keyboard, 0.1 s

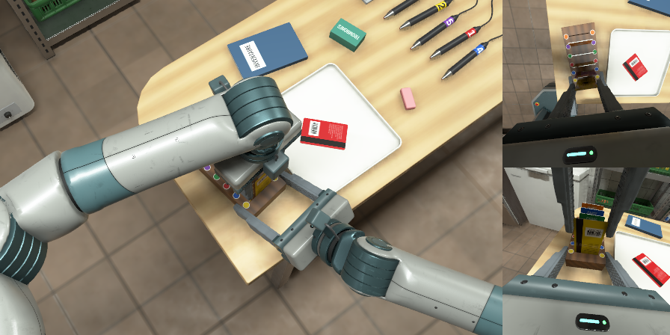R 21 911 293, -60 53 60, 71 0 71, 88. L 18 829 291, 3 100 3, 71 -5 70, 53. Camera 936, 0 94 35, 100 0 0

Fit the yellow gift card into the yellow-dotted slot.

R> x6 L> d1 f1 x6
